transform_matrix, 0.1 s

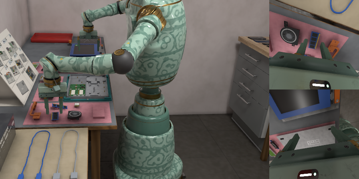R 349 -365 891, -1 -1 -100, -100 1 1, 110. L 494 392 839, 0 1 -100, 100 6 0, 44. Base. Camera 343 1557 1446, -15 -91 -40, -99 14 5
right matrix: -0.005 -1.000 -0.007 0.349 -1.000 0.005 -0.011 -0.365 0.011 0.007 -1.000 0.891; gripper: 0.110
left matrix: -0.064 0.998 -0.004 0.494 0.998 0.064 0.006 0.392 0.006 -0.003 -1.000 0.839; gripper: 0.044
base: 0.000 0.000 0.000

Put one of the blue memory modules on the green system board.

left matrix: -0.064 0.998 -0.004 0.493 0.998 0.064 0.006 0.392 0.006 -0.003 -1.000 0.836; gripper: 0.038
